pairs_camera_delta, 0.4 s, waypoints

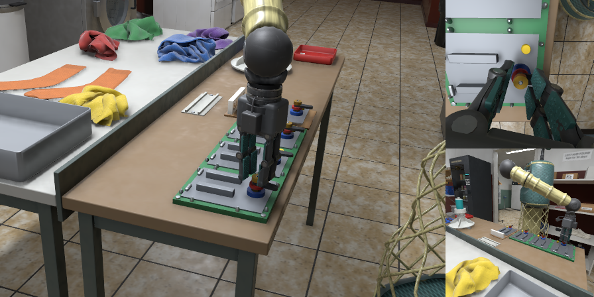R 67 42 983, -5 90 42, 83 27 -49, 29. Camera 515, 5 -90 -42

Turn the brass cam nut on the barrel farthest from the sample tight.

position x=+0 y=+0 z=+0 rotation rx=+0.1 ry=-1.8 rz=-0.9 grip=-29
